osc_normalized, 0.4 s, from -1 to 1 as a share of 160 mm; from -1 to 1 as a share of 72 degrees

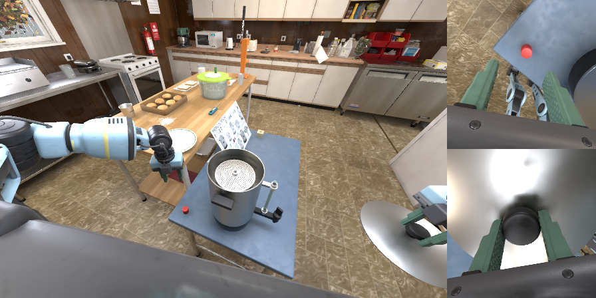R 334 -434 323, 1 -1 -100, -98 -18 0, 39. L 437 301 218, -2 0 -100, 31 -95 -1, 52. Base. Head 11 42. Camera 98 16 727, 73 15 -66, 20 -98 0

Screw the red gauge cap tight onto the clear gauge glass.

[0.000, 0.000, 0.000, 0.000, 0.000, 0.000, 0.42, -0.140, -0.067, -0.578, 0.003, -0.004, 0.007, 0.05, 0.000, 0.000, 0.000, 0.000, 0.000]
